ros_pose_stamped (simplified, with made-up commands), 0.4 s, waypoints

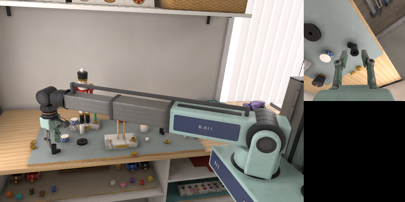R 774 -438 73, 0 0 -100, 61 80 0, 40. Base. Camera 585 594 705, -23 -89 -38, -97 23 6
pose: {position: {x: 0.7741, y: -0.4376, z: 0.0731}, orientation: {x: -0.320, y: -0.948, z: 0.000, w: 0.001}}
gripper: {position: 0.0404}
base: {forward: 0.0000, left: 0.0000, turn_left: 0.000}

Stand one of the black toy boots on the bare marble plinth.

pose: {position: {x: 0.7744, y: -0.4372, z: 0.0599}, orientation: {x: -0.326, y: -0.946, z: 0.000, w: 0.001}}
gripper: {position: 0.0398}
